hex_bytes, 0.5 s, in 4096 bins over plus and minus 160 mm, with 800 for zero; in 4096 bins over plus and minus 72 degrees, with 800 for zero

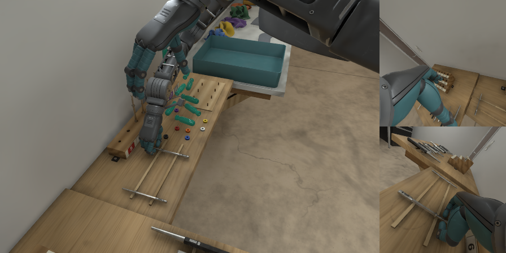R -124 664 644, 2 100 0, -34 0 -94, 5, tips 18 33 106, 18 61 108, 6 43 74, -10 40 66. L -55 246 431, 0 100 0, 79 0 61, 96, tips 15 12 123, 21 -106 124, 4 -106 125, -13 -107 122. Base. Camera 667, 0 65 76, 100 0 0

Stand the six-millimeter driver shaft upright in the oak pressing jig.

7FB802806800800800FFF7FC8438028047A3807800800800800800800800800800800800800000800800800800800800800800800800800800800800800
